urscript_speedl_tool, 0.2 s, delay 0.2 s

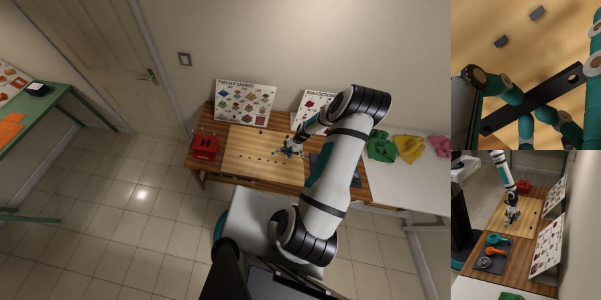R 421 897 462, 0 100 0, 18 0 98, 20, tips 0 -17 132, 101 -33 139, 10 15 133, -11 15 132, -98 -32 141. Base. Camera 963, 0 88 47, 100 0 0

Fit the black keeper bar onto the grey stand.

speedl(in_tool([-0.224, 0.023, -0.051, 0.00, 0.00, 0.00]), a=5)
rq_move(247)
set_thumb([0.000, 0.000, 0.000])
set_index([0.000, 0.000, 0.000])
set_middle([0.000, 0.000, 0.000])
set_ring([0.000, 0.000, 0.000])
set_little([0.000, 0.000, 0.000])
set_base([0.000, 0.000, 0.00])
